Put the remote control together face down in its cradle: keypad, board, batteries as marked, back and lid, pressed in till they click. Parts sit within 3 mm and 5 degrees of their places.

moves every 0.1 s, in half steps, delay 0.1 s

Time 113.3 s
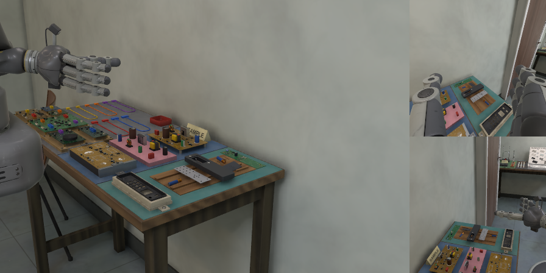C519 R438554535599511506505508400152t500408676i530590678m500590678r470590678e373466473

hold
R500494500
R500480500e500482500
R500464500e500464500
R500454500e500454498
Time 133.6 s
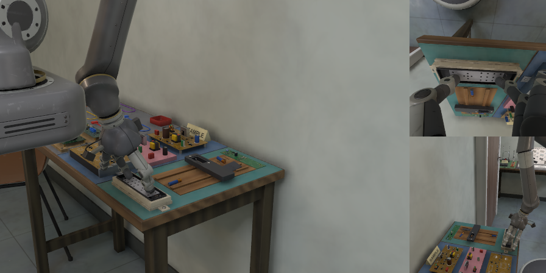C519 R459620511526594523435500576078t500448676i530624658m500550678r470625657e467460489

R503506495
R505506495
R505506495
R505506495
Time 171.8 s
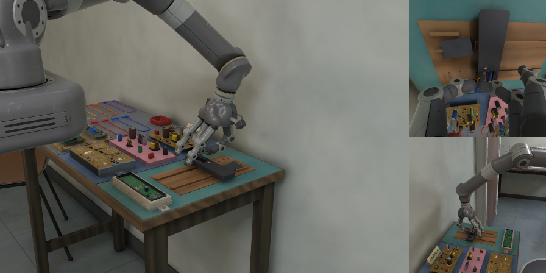C519 R504620560477597508422487439003t500484658i530595677m500510661r470594676e455493509

R489508494500496500500
R496506497
hold
hold
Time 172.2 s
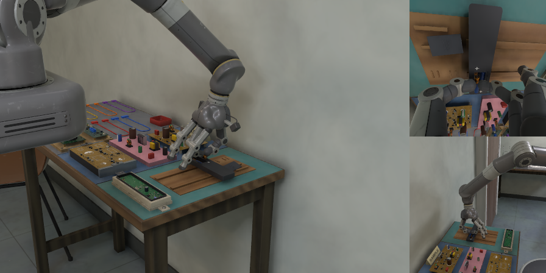C519 R501621557477597507425487435003t500484658i530595677m500510661r470594676e453492510

hold
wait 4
R500502500
R500506500502502502500
R500506500
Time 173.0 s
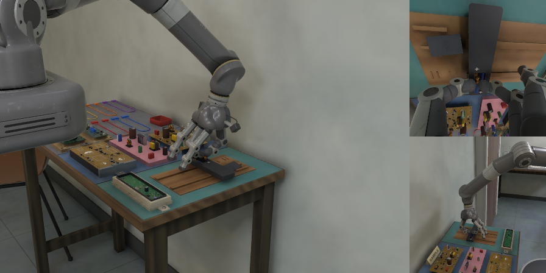C519 R501622557477597506425486435003t500484658i530595677m500510661r470594676e453493510

R500506500500502500500
hold
Rt500504498m500494497
Rt500501499m500498499
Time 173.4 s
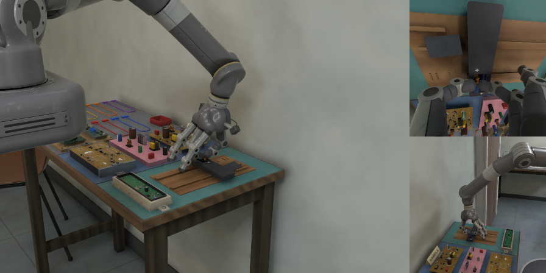C519 R501623558476597507424486437003t500484658i530595677m500510661r470594676e454494510

Rt500499500m500501500
Rt500498500m500502500
Rt500496500m500504500
Rt500497500i500512493m500506500r500513494
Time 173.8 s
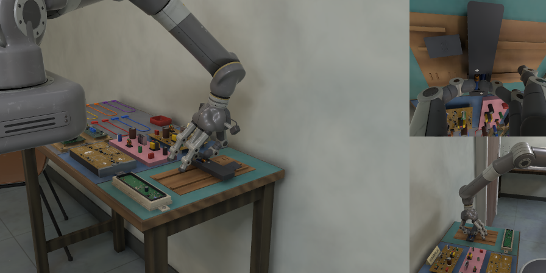C519 R501623558476597507424486437005t500483658i530595677m500511661r470594676e454494510

Ri500516491r500515493
Ri500514492r500514493
Rr500507496
R500494498i500508495r500508494
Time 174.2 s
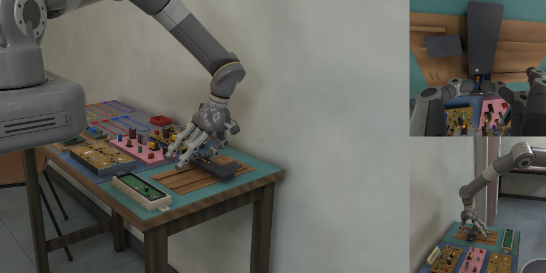C519 R501623558476597507424486437012t500481658i530609668m500516661r470609669e454494510

R500488498t500497500i500510493m500504500r500510492
R500480498502496498500t500488501i500511492m500512500r500511492
R499474496503490496500t500482502i500508494m500519503r500509493
R498476489501482494500t500481509i500505496m500524516
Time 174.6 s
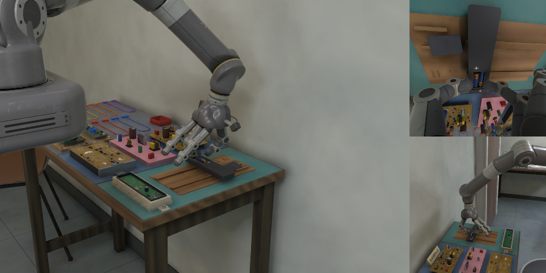C519 R501620557477597508425488435026t500475658i530621660m500524661r470621660e453491509

R495484483500476490500t500481517i500502498m500515515
R496490481502470488500m500511511r500501499
R494494480502466488500r500501499
R494494480500466488500e464488505
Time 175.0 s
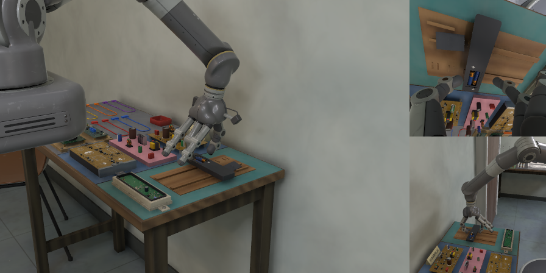C519 R500617553483598505439494421068t500454674i530624658m500545677r470624658e448486509

R494494478498466487500e462490505
R492496478498466489500t500500499e467490503
R494496478498466489500
R496496481498468489500
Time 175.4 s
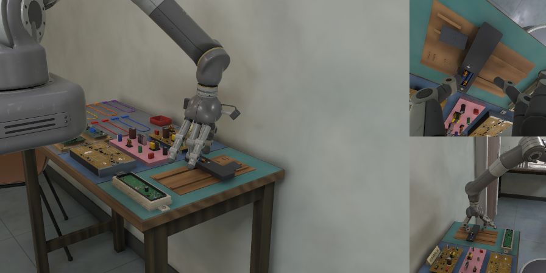C519 R499615549491600501462498407071t500452676i530624657m500547678r470624657e441483510

R495498483498472491500
R496498487499480494500
R498498491499488496500
R499498496498494498500
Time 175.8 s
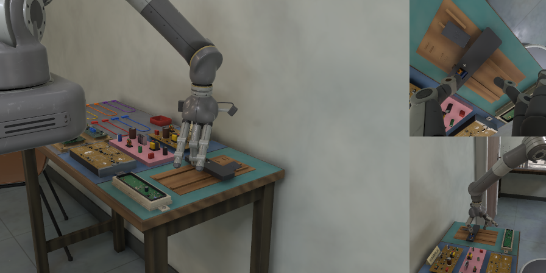C519 R498615545497600500480499402072t500452676i530624657m500547678r470625657e436481510

hold
hold
hold
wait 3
R500506498
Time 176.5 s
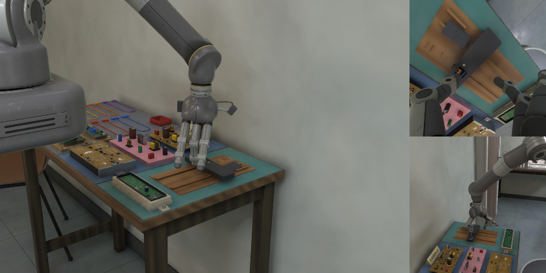C519 R498615545497600499482498402072t500452676i530624657m500547678r470625657e435481510

R500512498
R500512500
R500510500
R500512500
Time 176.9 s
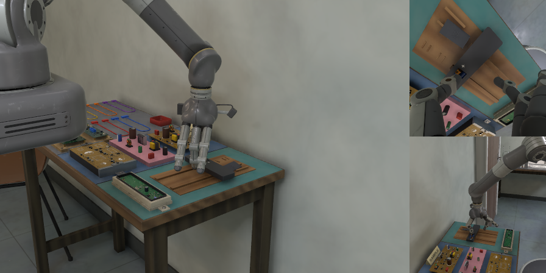C519 R498617545497600499482498402072t500452676i530624657m500547678r470625657e435482511

R500514500
R500514500
R500516498
R498520498t500499500
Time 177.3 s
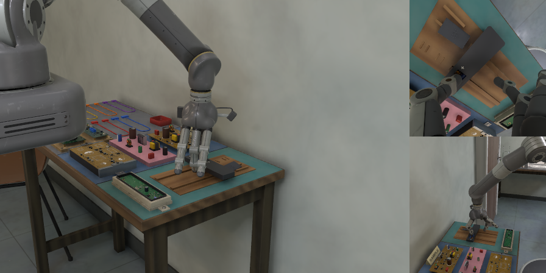C519 R498619545498600500482499402071t500452676i530624657m500547678r470625657e436483511

R498524498
R498524498496500501500
R499526496t500497501
hold
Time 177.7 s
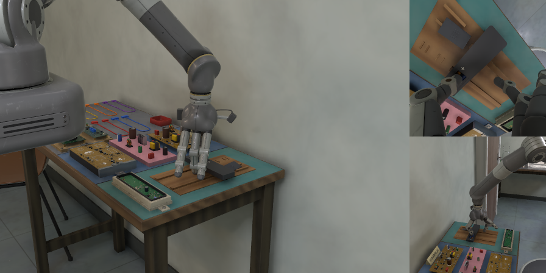C519 R498621545498600502482501402070t500453675i530624657m500547678r470625657e436484511

Rt500496502
Rt500496502
Rt500495502
hold
Rt500495502
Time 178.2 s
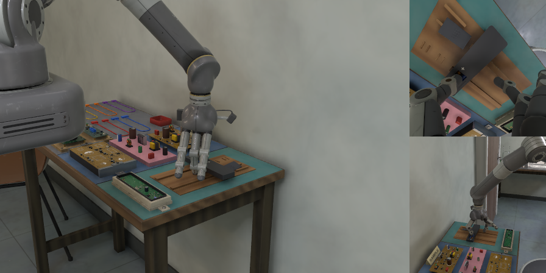C519 R498621545498600503483503402070t500453675i530624657m500547678r470625657e436483511

Rt500495503
R498518498t500494503
R498510498
R500498498491502502500t500494502
R500484500495504503500t500501495m500496494
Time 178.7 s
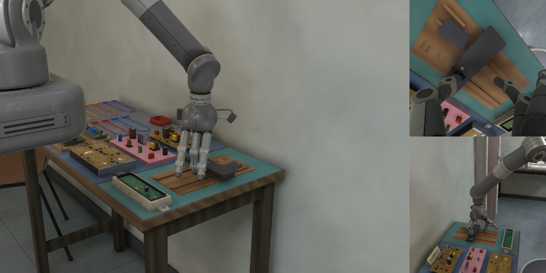C519 R498620545498600502482502402072t500451677i530624657m500547678r470625657e436483511

R501472504505512503500t500509487m500488482
R505468505516522501500t500511486
R506480509527534506500t500510486m500497493
R507492514535542509500t500503495m500500497
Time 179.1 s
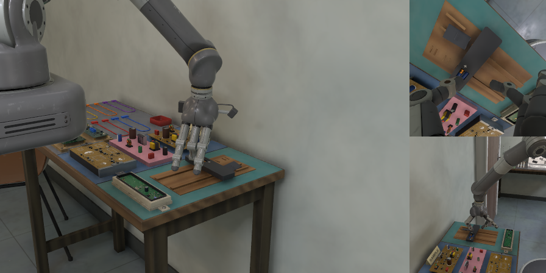C519 R499615546497599511470510405052t500459666i530624657m500535662r470625657e437477509

R511498515538546516500
R511500516536548522500t500499500m500499498
R511502516532544523500t500501497
R509504514526536524500t500500502i500499501m500497499r500499501
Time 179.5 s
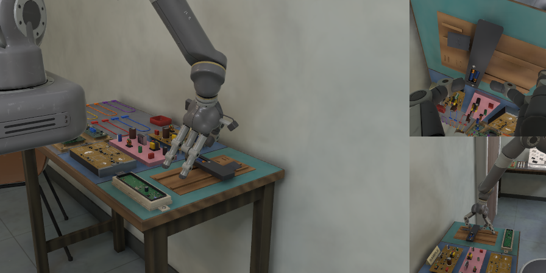C519 R501614551494592539437526427049t500462660i530624657m500535660r470625657e451470502

R506502511518526520500t500500501i500500499m500499500r500501500
R505502507514516513500t500500499m500501500
R501500504507508506500i500501499
R500500500502502502500m500501500
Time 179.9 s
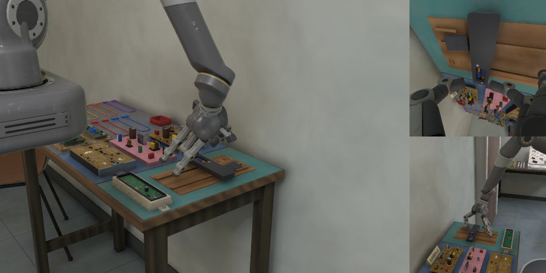C519 R502615553491585551422526443048t500463660i530624657m500534660r470625657e462470498

hold
hold
R500500500
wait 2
R500506502495498503500
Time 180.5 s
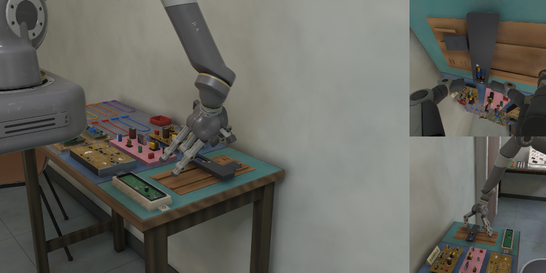C519 R502615553491585551422525443049t500463658i530625657m500535660r470624658e463470498

R501514504488496508500
R503526507477496512500
R503534505471496514500
R503532505475496513500
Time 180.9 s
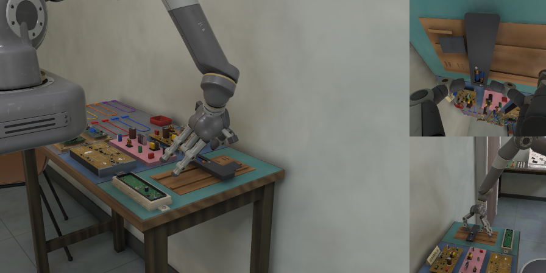C519 R502618554485589543422516440049t500463658i530625657m500535660r470624658e463474500

R504528503482496509500
R502520500489498504500
R500510500
R498504502500500502500
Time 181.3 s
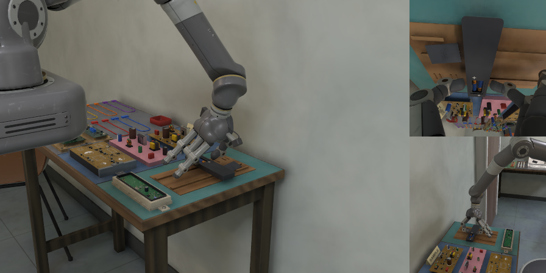C519 R502624554477593529423501436049t500463658i530625657m500535660r470624658e462484504

hold
hold
Rt500504499m500496500
Rt500505499m500495500
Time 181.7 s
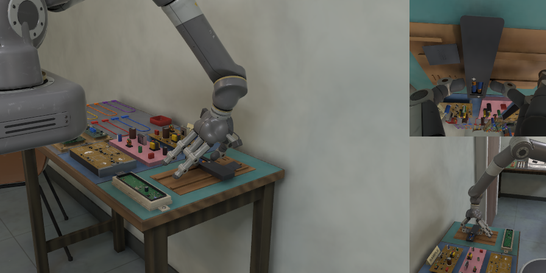C519 R502625554476593528423500436049t500463658i530625657m500535660r470624658e463485504

hold
Rt500503500m500495500
Rm500499500
Rt500504499i500496503m500495498r500498501
Ri500494505r500496503
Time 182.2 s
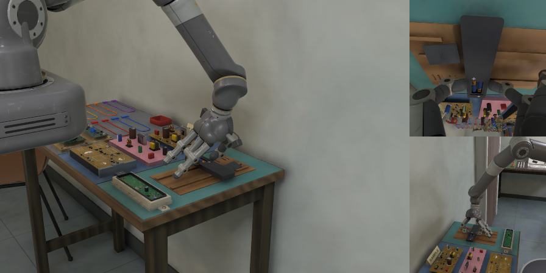C519 R502625554476593528423500436040t500467658i530625657m500530660r470624658e463485504

Ri500494505r500496503
Rt500504499i500495504
Ri500495504r500502498
Ri500495504
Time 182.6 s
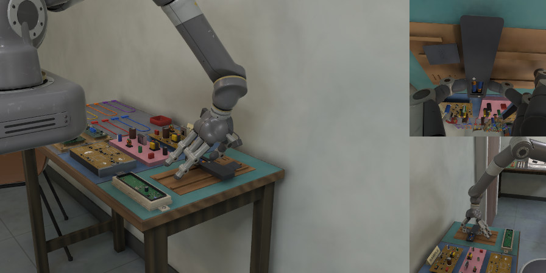C519 R502625554476593528423500436040t500467658i530618662m500530660r470615666e463485504

R500500498
R500496498
R500492500t500505498i500498501r500505496
R495482497i500495503m500494498r500503498
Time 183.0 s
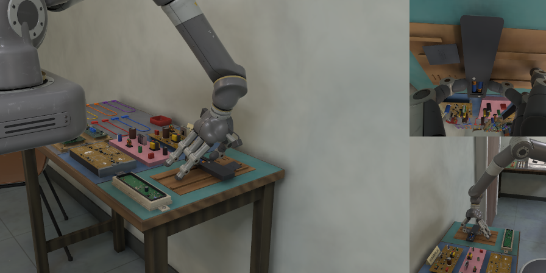C519 R502624554476593528423500436040t500467658i530614666m500530660r470613667e463484504

R486474489i500492505m500495498r500500499
R470466476i500492505r500498501
R453466460i500492505r500497502
R436470444498500500500i500493504r500492505e457438489
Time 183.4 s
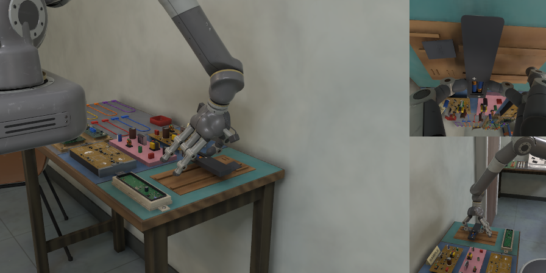C519 R499619551476593528423500436040t500467658i530606670m500530660r470612667e460478502

R422476433t500505498i500493503m500493498r500492505
R416482430498500500500t500506498i500495503m500492498r500493504
R415488428i500496502m500491497r500494503
R413498427498498500500t500507497m500489496r500495503
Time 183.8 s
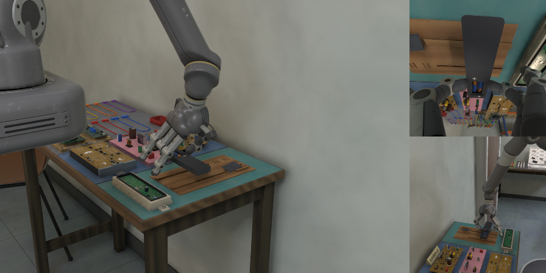C519 R482614537477593528423500437039t500468658i530598675m500530660r470604672e452464499

R415504428t500505498i500497501m500493497r500494503e469470490
R423508436496500499500t500504498m500494498
R438514445i500500499r500498501
R457516461i500501499r500498500
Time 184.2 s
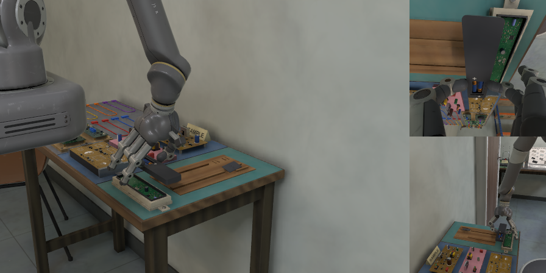C519 R464614522479594527423501436039t500468658i530595676m500530660r470598675e445457496

R472516476i500502499r500499500
R486512489
R495508497i500502500
Rr500501500
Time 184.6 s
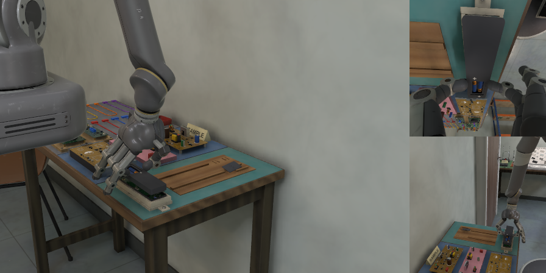C519 R457617516479594526423500437039t500468658i530596675m500530660r470596675e444458497

hold
hold
hold
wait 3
R502506500498498502500t500506497i500502499m500490496r500502498
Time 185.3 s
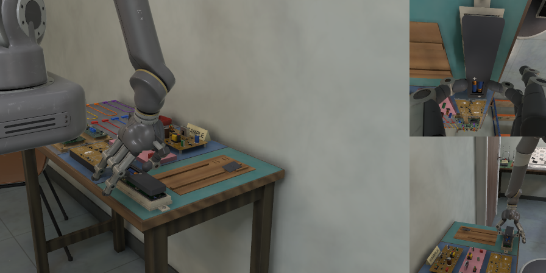C519 R457618516478594526423500436039t500468658i530598675m500530660r470597675e444458497

R502510502496498501500t500509496i500501499m500485494r500502499
R502510502i500499500r500499500
R500508500t500510496i500498501
R500508500500500502500i500497501r500497501
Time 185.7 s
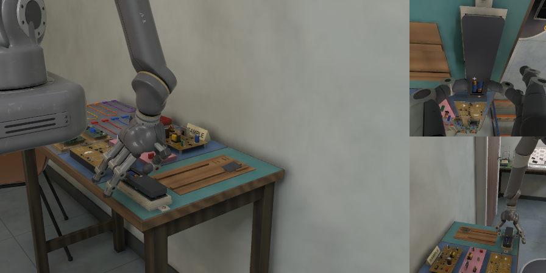C519 R457620516478594524423498436039t500468658i530598675m500530660r470598675e444460498

R500510500r500498501
R500512500
R500518500t500511496m500481492
R500520498t500513495m500478491
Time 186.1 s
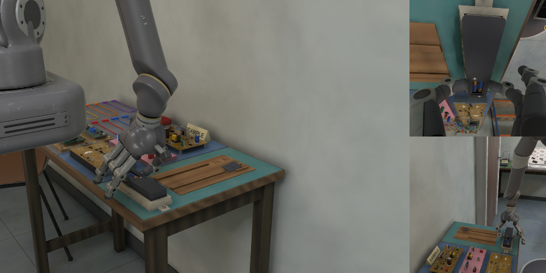C519 R457621516477594524423498436040t500468658i530595676m500531660r470595676e445461499

R500522498t500515494m500475489
Rt500517494m500472488
Rt500519493m500470487
Rt500520492m500468485
hold
Rr500499500
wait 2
R500512498
R500504498t500515494m500475490
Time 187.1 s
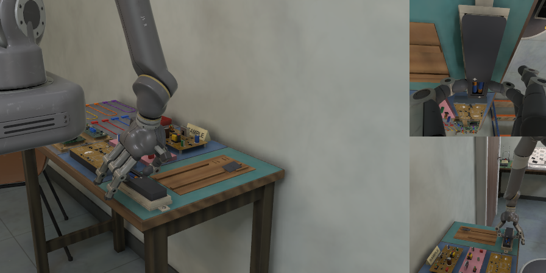C519 R457621516477594525423498436040t500468657i530595676m500532659r470594676e445462499

R500504498t500505498m500491497
Rt500499500m500501500
Rt500498500m500502500
Rt500497500m500503501
R500502500
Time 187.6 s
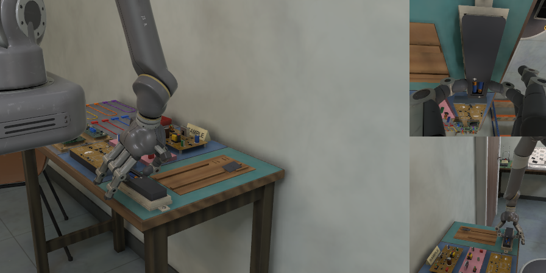C519 R457621516477594524423497436041t500468657i530595676m500532659r470594676e445461499

Rt500497500i500502499r500502499
R500500500t500498500
Rt500499500i500503498r500504499
Ri500514493r500513493
Rt500499501i500515492r500515491
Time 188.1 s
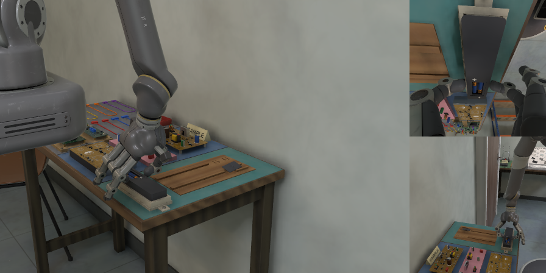C519 R457621516477594524423497436046t500464657i530597675m500534660r470597675e445462499

R500494500i500513493r500514491
R500484500i500512492r500511493
R500472500i500511492r500508495
R500462500i500509493r500507495
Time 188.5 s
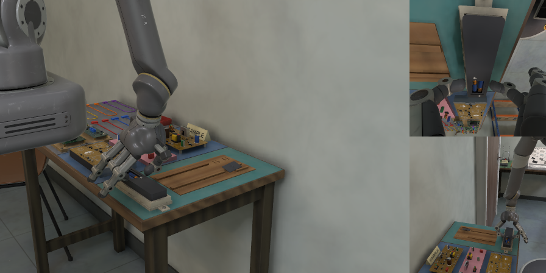C519 R457620516477594524423497436047t500464658i530614666m500534660r470613665e445460498

R502452500500498498500i500506495r500507494
R506448501503494496500i500504497r500507495
R515454507510484490500e478462475
R526462513516472481500t500503500i500501499m500496500e473474484
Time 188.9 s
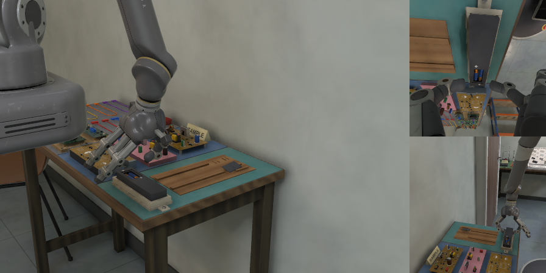C519 R458610516478594525425499434047t500464658i530624658m500534660r470622659e442451492

R537472520522460472500t500504500m500495500e450496506
R547482522528452465500m500495500e422524531
R552486527529446457500t500505500m500496500e405550546
R555486530530444451500t500506499i500501499m500494498r500499501e415558546
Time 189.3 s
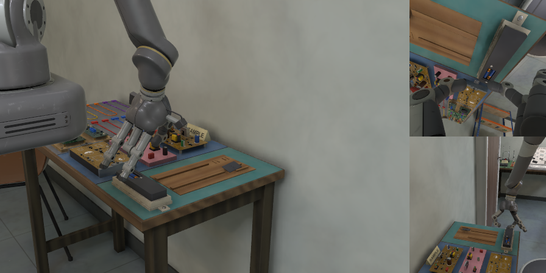C519 R466603520488593535449524418040t500467658i530623659m500530660r470625657e431450494

R557486530527444446500t500501499i500502498m500498499r500500499e441556537
R562488529526446444500t500507497i500499500m500488495r500498502e458558534
R563496531519450445500t500500501i500503497m500502501r500501499
R567506534515454444500i500505496m500504502
